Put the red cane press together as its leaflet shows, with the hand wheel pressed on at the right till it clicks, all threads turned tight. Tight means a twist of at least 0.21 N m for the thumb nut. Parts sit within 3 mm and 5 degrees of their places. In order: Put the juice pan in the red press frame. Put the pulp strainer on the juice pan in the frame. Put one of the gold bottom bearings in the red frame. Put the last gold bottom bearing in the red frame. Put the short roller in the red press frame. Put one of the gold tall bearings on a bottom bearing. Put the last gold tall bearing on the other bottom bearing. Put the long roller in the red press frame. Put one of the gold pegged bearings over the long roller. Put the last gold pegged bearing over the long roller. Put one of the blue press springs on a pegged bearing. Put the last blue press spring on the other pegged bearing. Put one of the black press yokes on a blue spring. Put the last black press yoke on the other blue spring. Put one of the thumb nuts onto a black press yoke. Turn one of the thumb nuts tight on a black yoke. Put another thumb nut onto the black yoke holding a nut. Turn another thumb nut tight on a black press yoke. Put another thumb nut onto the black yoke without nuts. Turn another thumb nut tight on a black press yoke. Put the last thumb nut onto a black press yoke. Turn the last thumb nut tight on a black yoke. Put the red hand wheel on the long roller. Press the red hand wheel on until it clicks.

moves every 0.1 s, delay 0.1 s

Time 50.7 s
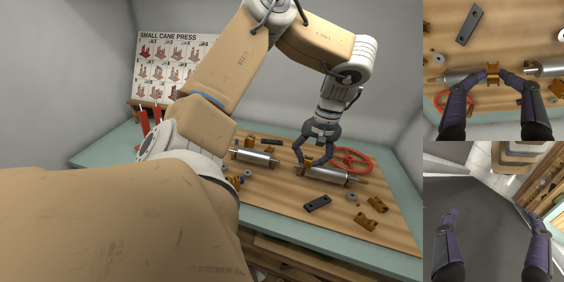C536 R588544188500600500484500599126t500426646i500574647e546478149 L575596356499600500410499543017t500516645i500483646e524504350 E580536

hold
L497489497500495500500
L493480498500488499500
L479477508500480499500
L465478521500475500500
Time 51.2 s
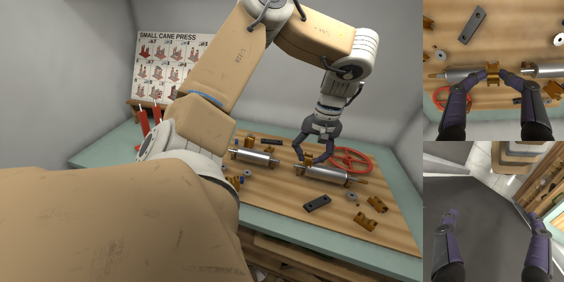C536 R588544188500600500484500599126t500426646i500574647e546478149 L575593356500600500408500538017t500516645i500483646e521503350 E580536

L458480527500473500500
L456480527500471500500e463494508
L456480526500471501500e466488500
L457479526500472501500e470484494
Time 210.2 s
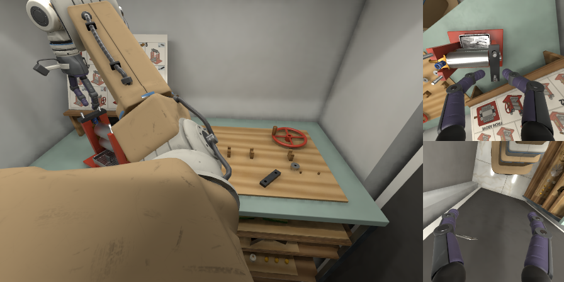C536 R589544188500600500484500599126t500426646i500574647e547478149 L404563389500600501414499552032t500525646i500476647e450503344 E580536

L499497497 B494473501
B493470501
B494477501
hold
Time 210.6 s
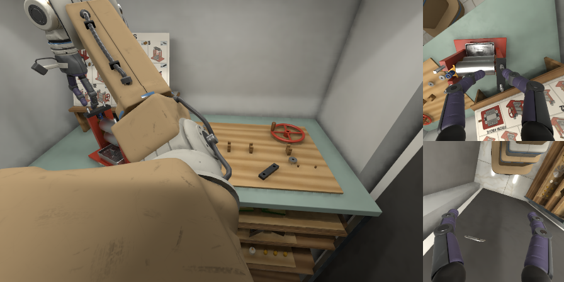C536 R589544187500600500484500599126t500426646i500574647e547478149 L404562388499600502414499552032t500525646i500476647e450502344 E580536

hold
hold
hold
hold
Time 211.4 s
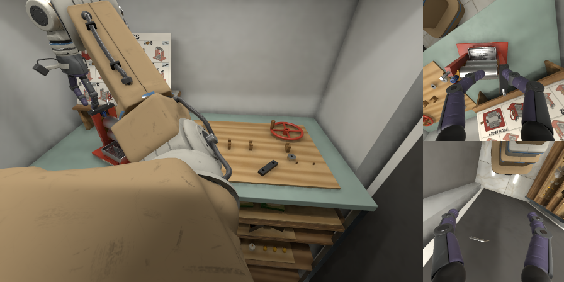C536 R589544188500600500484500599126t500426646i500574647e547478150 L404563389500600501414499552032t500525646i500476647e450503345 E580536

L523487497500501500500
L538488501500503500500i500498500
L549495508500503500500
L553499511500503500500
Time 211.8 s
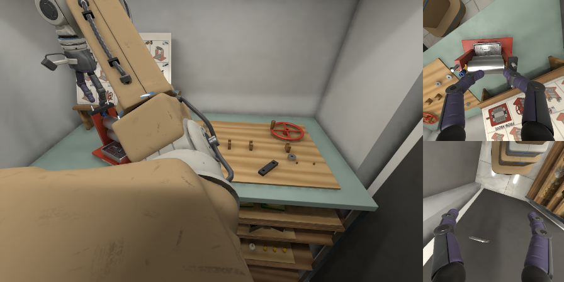C536 R589544188500600500484500599126t500426646i500574647e548478149 L411560389499600501415498553035t500526646i500475647e455496341 E580536

L554500511500503499500
L554500509500503498500e507494499
R499499498 L553500507500503498500e504499502
L553503505500504499500e502500502
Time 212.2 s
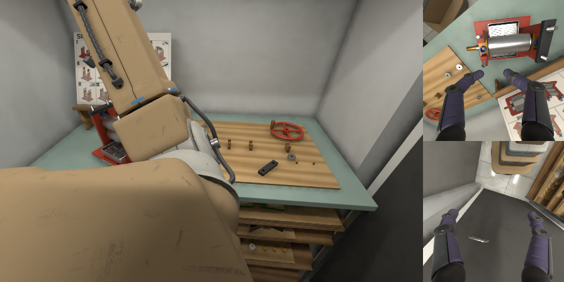C536 R589544188500600500484500599126t500426646i500574647e547478149 L437560394499600502418498557036t500527646i500474647e459490338 E580536

L555505502499504499500
L554506499499503498500
L553508496500503498500
L553511493500503499500
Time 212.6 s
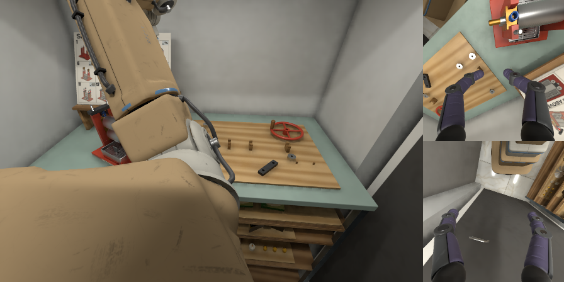C536 R589544188500600500484500599126t500426646i500574647e547478149 L460562396499600501421498561036t500527646i500474647e460490339 E580536

L553513490500503499500
L551514487499503498500
L550515484499503498500
L548516483500503499500
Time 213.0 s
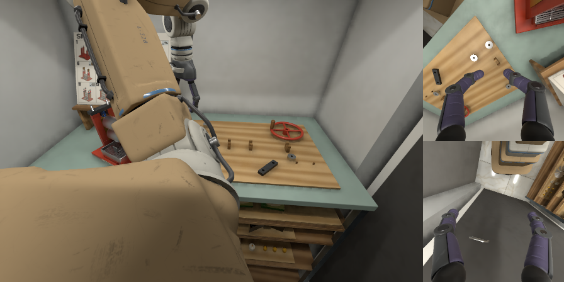C536 R589544188500600500484500599126t500426646i500574647e547478149 L484568392499600501424498565036t500527646i500474647e461491341 E580536

L549517482500504499500
L549517482499504499500
L549517483499503498500
L549517483499503498500
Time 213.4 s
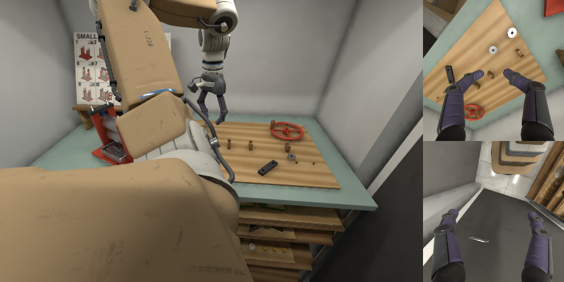C536 R588544188500600500484500599126t500426646i500574647e547478149 L505576385499600501428498569036t500527646i500474647e465495348 E580536

L549517482499503499500
L548516482500503499500
L548516482500503499500
L548516482499503499500
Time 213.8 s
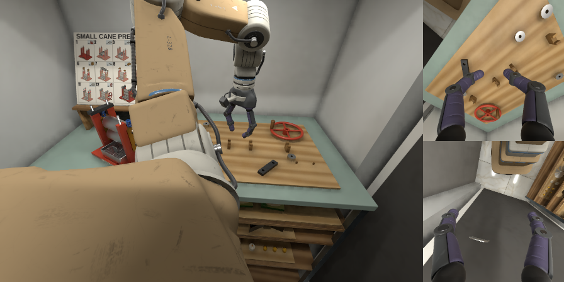C536 R588544188500600500484500599126t500426646i500574647e547478149 L524583378499600501431499572036t500527646i500474647e478499355 E580536

L547517483499503499500
L540521485499503498500
L531523488500503498500
L518522494
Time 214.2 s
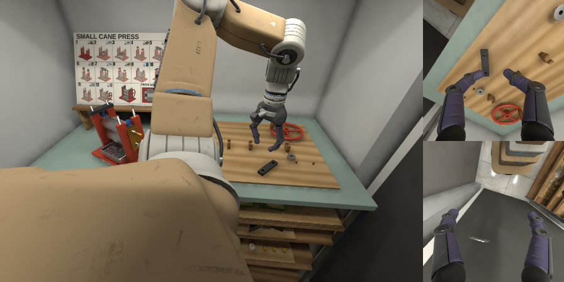C536 R588544188500600500484500599126t500426646i500574647e546478149 L546592370499600500434499576036t500527646i500474647e496502358 E580536

L508519497
L501511499
L499503499
hold
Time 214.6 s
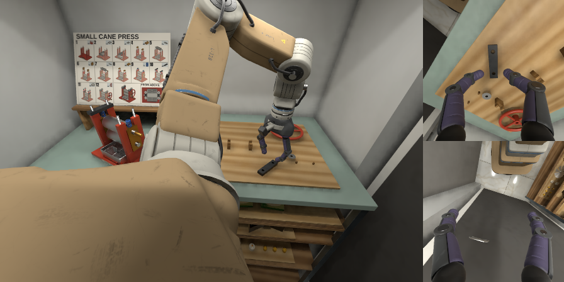C536 R588544188500600500484500599126t500426646i500574647e546478149 L551600369500600500436500576036t500527646i500474647e502505359 E580536

hold
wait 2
L498498499
hold
L498498499
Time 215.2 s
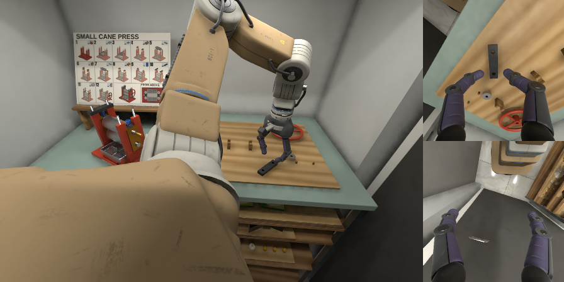C536 R588544188500600500484500599126t500426646i500574647e546478149 L552601369500600500436500576036t500527646i500474647e502505360 E580536

hold
hold
L499498499
L499505499
L499517498500501500500
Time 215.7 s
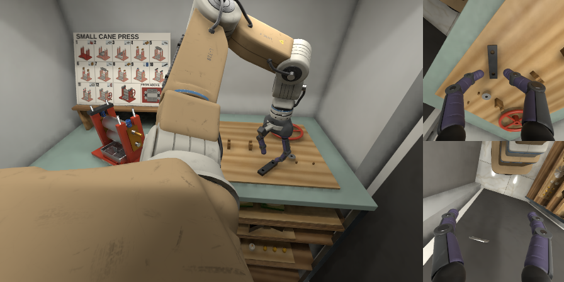C536 R588544188500600500484500599126t500426646i500574647e546478149 L551600369500600500436500576036t500527646i500474647e502505360 E580536

L499522498
L498518499
L499512499
L499509499
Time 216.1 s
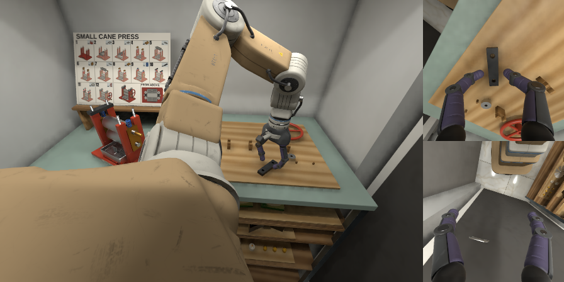C536 R588544188500600500484500599126t500426646i500574647e546478149 L551608368500600500436500577036t500527646i500474647e504510361 E580536

L499507499t500497499i500504499
L499505499t500491498i500512497
L499502499t500496499i500505499
Lt500491498i500512497
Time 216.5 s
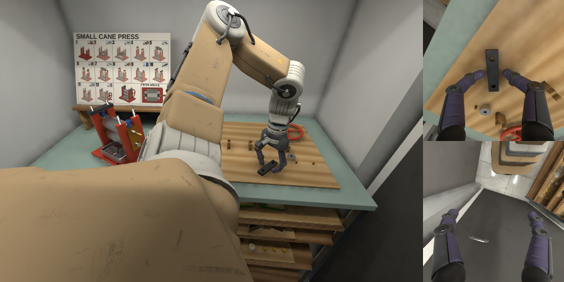C536 R588544188500600500484500599126t500426646i500574647e546478149 L551612368500600500436500577033t500525646i500476646e505512362 E580536

Lt500503501i500495502
Lt500498501i500496501
Li500501500
Lt500492498i500513496
Lt500486495i500523492
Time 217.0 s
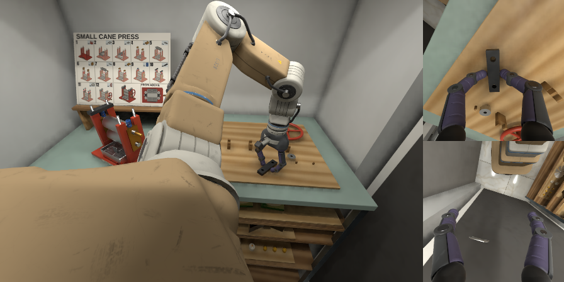C536 R588544188500600500484500599126t500426646i500574647e546478149 L551613369500600500436500577024t500520645i500480646e505512362 E580536

Lt500485494i500522491
Lt500485494
Li500520492
hold
Lt500485494
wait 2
L499495499
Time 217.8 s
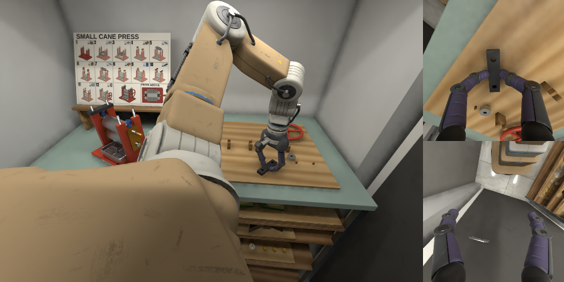C536 R588544188500600500484500599126t500426646i500574647e546478149 L551613369500600500436500577016t500518645i500485645e505512362 E580536

L499490499
L499483499
L499476498
L499470499
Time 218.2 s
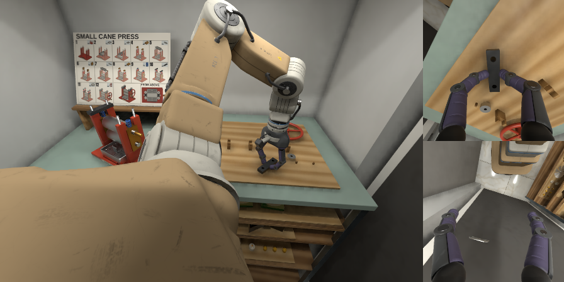C536 R588544188500600500484500599126t500426646i500574647e546478149 L551610368500600500436500577016t500517645i500485645e504510362 E580536

L499469499
L499473500
L498480500
L498488500
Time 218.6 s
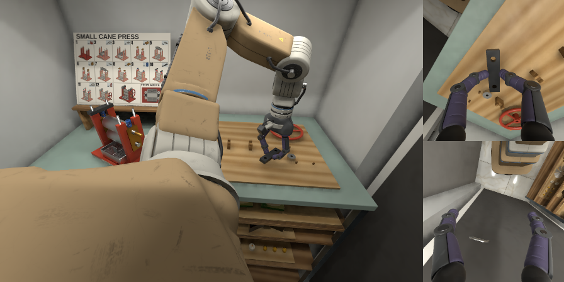C536 R588544188500600500484500599126t500426646i500574647e546478149 L551599368501600500436500577016t500517645i500485645e501504359 E580536

hold
hold
B500500501
B500498508
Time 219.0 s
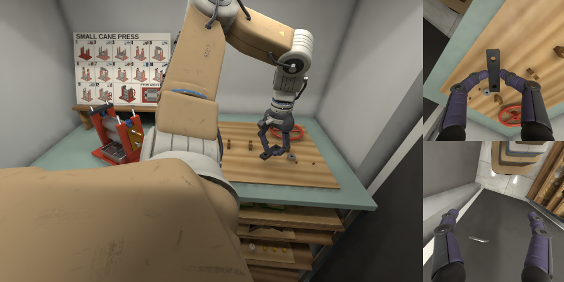C536 R588544188500600500484500599126t500426646i500574647e546478149 L551596369500600500436500577016t500517645i500485645e500503359 E580536

B500496521
B501494535
B502492548
Li500521490 B502490559
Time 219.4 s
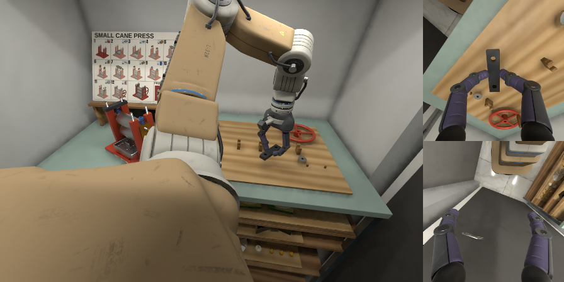C536 R588544188500600500484500599126t500426646i500574647e545478148 L551596369500600500436500577016t500517645i500484646e503503359 E580536

B501489565
B502489572
B502488573
B502488570
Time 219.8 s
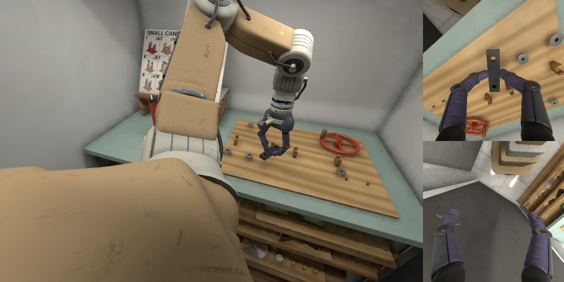C536 R588544188500600500484500599126t500426646i500574647e546478149 L551596369500600500436500577016t500517645i500485645e500503359 E580536

B502490564
B501491555
B501493544
B501495530
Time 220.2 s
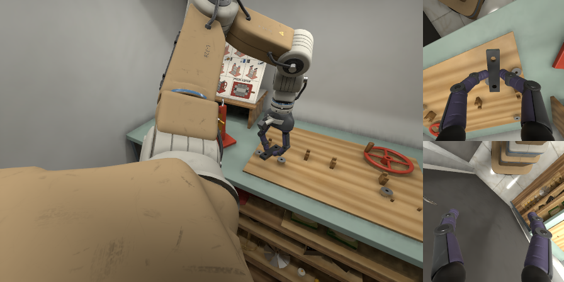C536 R588544188500600500484500599126t500426646i500574647e545478149 L551596369500600500436500577016t500517645i500485645e502503359 E580536

B500497515
hold
hold
hold
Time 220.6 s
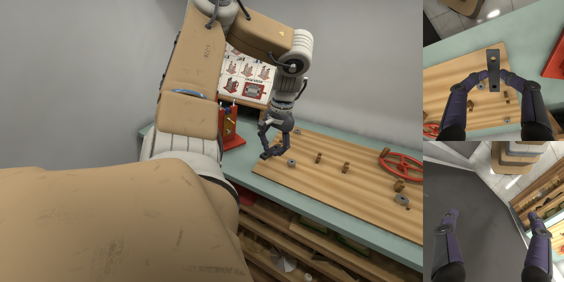C536 R588544188500600500484500599126t500426646i500574647e546478149 L551596369500600500436500577016t500517645i500485645e500503359 E580536

L494486503 B500500500
L488472508
L483460512500501500500
L481454516500503500500
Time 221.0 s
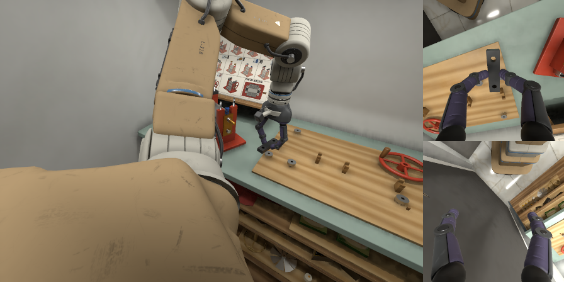C536 R588544188500600500484500599126t500426646i500574647e546478149 L547588371501600500436500577016t500517645i500485645e497501358 E580536

L480452519500505501500
L478452522500505501500
L475458526500505500500
L471465530501505500500
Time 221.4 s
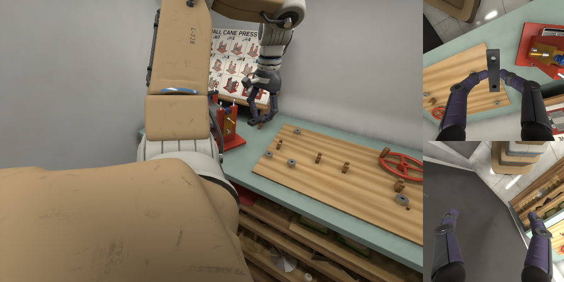C536 R588544188500600500484500599126t500426646i500574647e546478149 L539569381501600500442501581016t500517645i500485645e492492351 E580536

L467475534501504501500
L465484536501504501500
L467492534501505501500
L470498529501504501500
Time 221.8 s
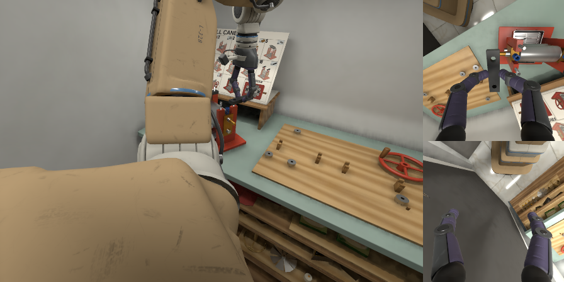C536 R588544188500600500484500599126t500426646i500574647e547478149 L527560394501600499446501584016t500517645i500485645e493489348 E580536

L477504522501503501500
L485507513
L492504506
L497500501
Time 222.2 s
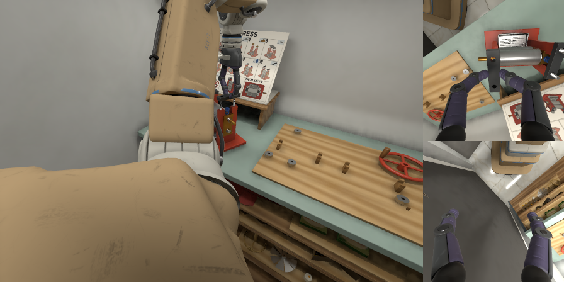C537 R588544188500600500484500599126t500426646i500574647e547478149 L517562404500600499450501587016t500517645i500485645e495492350 E580536

hold
hold
hold
hold
L498499498500500499500
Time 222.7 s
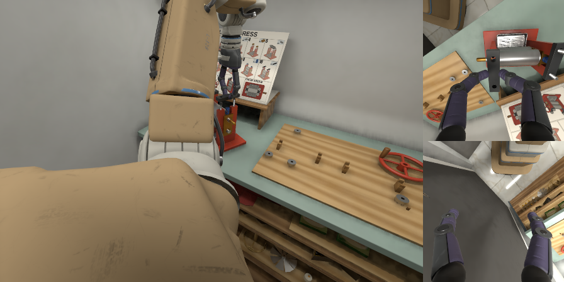C536 R588544188500600500484500599126t500426646i500574647e547478149 L517562405500600500450500587016t500517645i500485645e495492351 E580536

L498500498
L498501499
L499501499
L499502498
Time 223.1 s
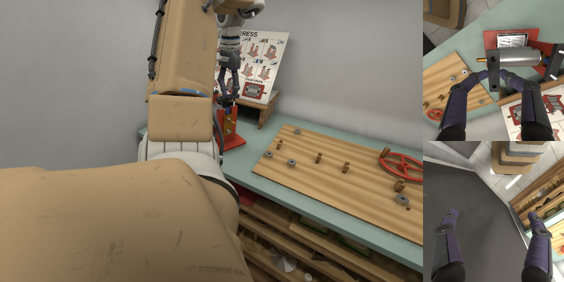C536 R588544188500600500484500599126t500426646i500574647e547478149 L516563405501600500450501587016t500517645i500485645e494492351 E580536

L499502498
L499502498
L499503499
L499503499
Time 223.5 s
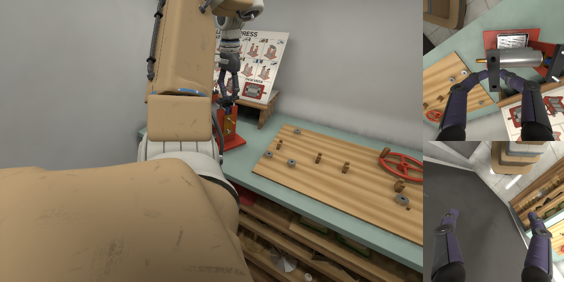C536 R588544188500600500484500599126t500426646i500574647e547478149 L516565405501600500450501587016t500517645i500485645e493493351 E580536

L499503498
L499503498
L499503499
L499503499
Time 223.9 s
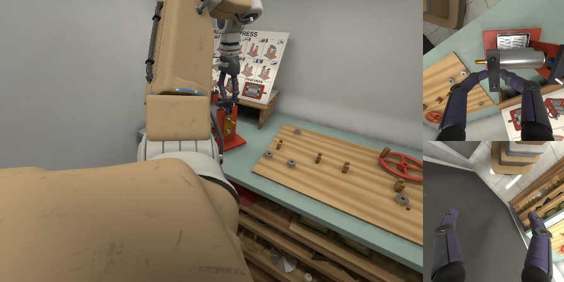C536 R588544188500600500484500599126t500426646i500574647e547478149 L516567405501600500450501587016t500517645i500485645e491494352 E580536

L499504498
L499503498
L499503498
L499503499
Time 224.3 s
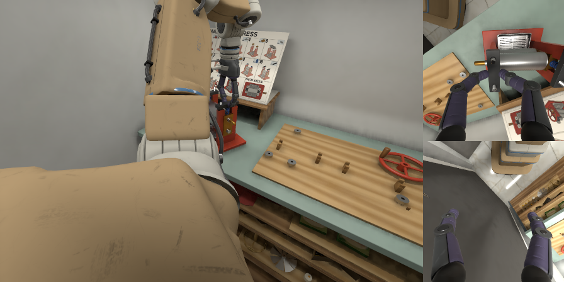C536 R588544188500600500484500599126t500426646i500574647e547478149 L516570405501600500450501587016t500517645i500485645e490495353 E580536

L499503499
hold
hold
L499499498499500500500t500489496i500516493
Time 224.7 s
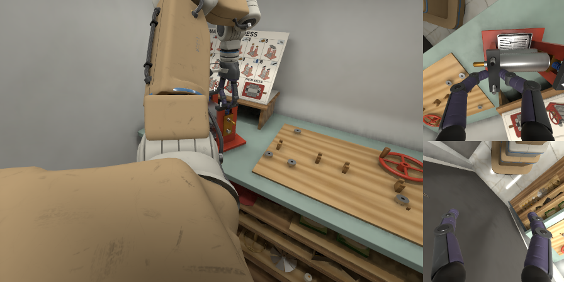C536 R588544188500600500484500599126t500426646i500574647e547478149 L516571405501600500450501587016t500517645i500485645e490496354 E580536

Lt500496499i500506498
Lt500501500i500499500
L499499499t500503500i500497500
Lt500504500i500496500
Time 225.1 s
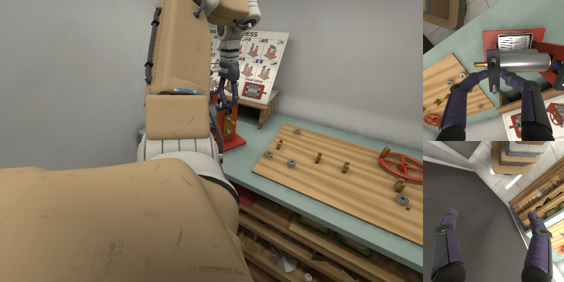C536 R588544188500600500484500599126t500426646i500574647e547478149 L516571405501600499450501587018t500519646i500484645e490496354 E580536

hold
Li500497500
Lt500502500i500497501
L499496498i500497501
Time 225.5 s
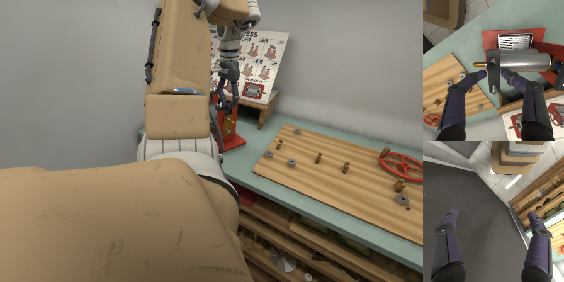C536 R588544188500600500484500599126t500426646i500574647e547478149 L516572405501600499450501587026t500522646i500480646e490496354 E580536

L499486498i500497501
L502475497501499500500t500506500i500493500
L515472491500493500500t500506500i500493500
L529476484500486500500
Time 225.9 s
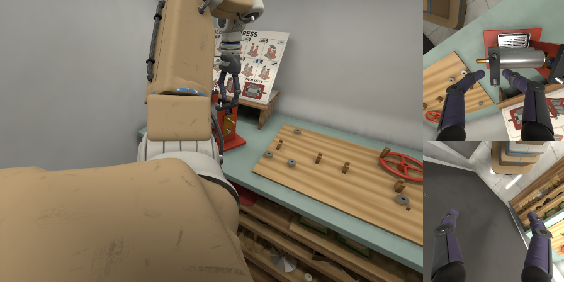C536 R588544188500600500484500599126t500426646i500574647e547478149 L518565404501600500448501586034t500526646i500475646e493493352 E580536

L539487479500481500500
L543500477500478500500e517499496
L542514478500476500500e513505502
L539524479500476499500
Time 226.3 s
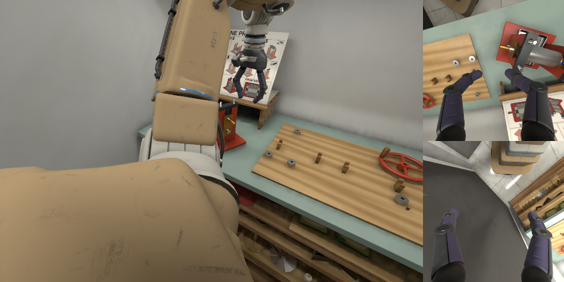C536 R588544188500600500484500599126t500426646i500574647e546478149 L535562396500600500426500567042t500530646i500471646e501491349 E580536

L533534482500475499500
L527539485500476499500
L524543486500476499500
L522543488500476499500
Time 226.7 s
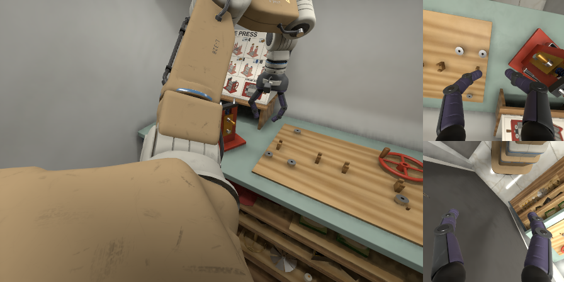C536 R588544188500600500484500599126t500426646i500574647e546478149 L549578389499600500407499536042t500530646i500471646e504498354 E580536

L517541490500478499500
L511536493500483499500
L506529496500490498500
L503521497
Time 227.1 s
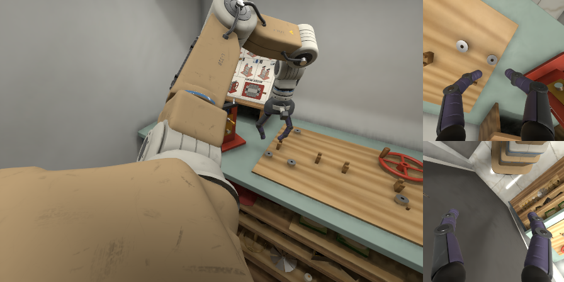C536 R588544188500600500484500599126t500426646i500574647e546478149 L556595385499600500400499507042t500530646i500471646e509508359 E580536

L500511498
hold
L499498499500500500500
hold
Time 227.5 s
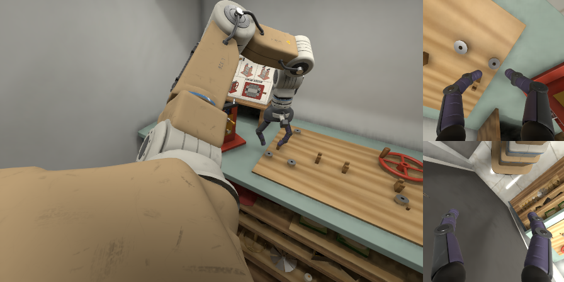C536 R588544188500600500484500599126t500426646i500574647e546478149 L556600385500600500400500506042t500530646i500471646e509511361 E580536

hold
L498511499500502500500
L497523498500504500500
L498521498
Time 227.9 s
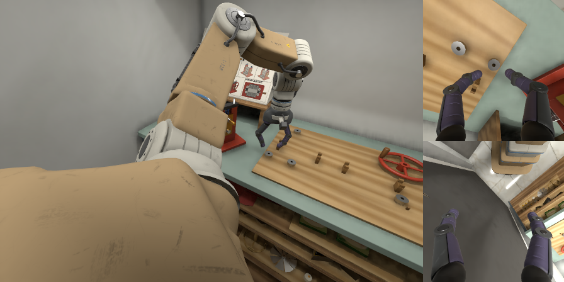C536 R588544188500600500484500599126t500426646i500574647e546478149 L556604385500600500400500508042t500530646i500471646e510512361 E580536

L499514499
L499510499
L499508499500501499500
L499505499t500496499i500507499
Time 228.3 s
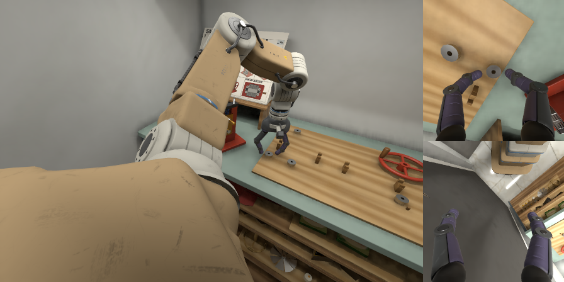C536 R588544188500600500484500599126t500426646i500574647e546478149 L556610385500600500400500509042t500530646i500471646e510516363 E580536

L499503499t500498500i500502500
Lt500494499i500509498
Lt500501501i500500501
Lt500497501i500504501
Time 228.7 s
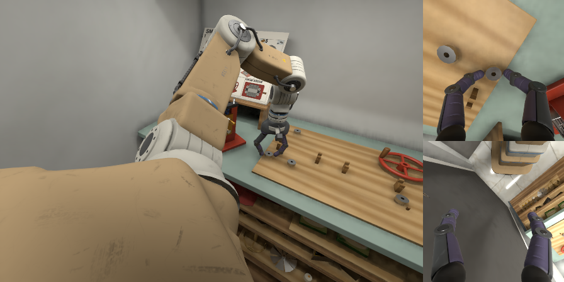C536 R588544188500600500484500599126t500426646i500574647e546478149 L556612385500600500401500510033t500526645i500476646e510517363 E580536

Lt500497501i500502501
Lt500495500i500505500
Lt500495500i500505500
Lt500499500i500501500
Lt500494498i500509497
Lt500488495i500518493
Lt500483493i500525489
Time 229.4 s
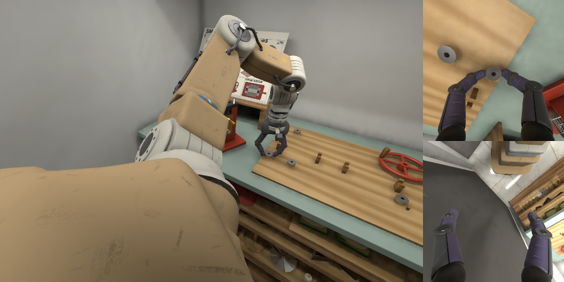C536 R588544188500600500484500599126t500426646i500574647e546478149 L556612385500600500401500510027t500522646i500479647e510517363 E580536

Li500524490
hold
Lt500490497i500517494
Lt500494499i500510497
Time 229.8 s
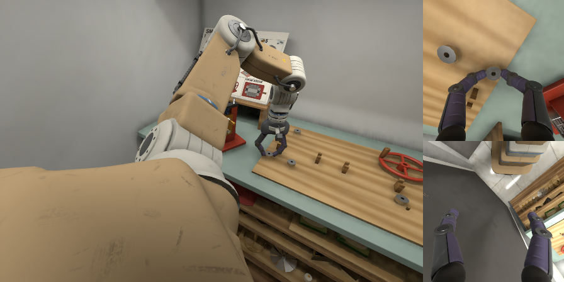C536 R588544188500600500484500599126t500426646i500574647e546478149 L556612385500600500401500510024t500521645i500480646e510517363 E580536

hold
Lt500493498
L499495498t500492497
L499490498
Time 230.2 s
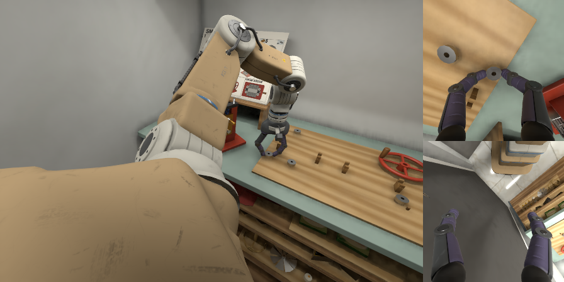C536 R588544188500600500484500599126t500426646i500574647e546478149 L556612385500600500401500510025t500522646i500480646e510517363 E580536

L499483499
L499478499
L499472499
L498470499
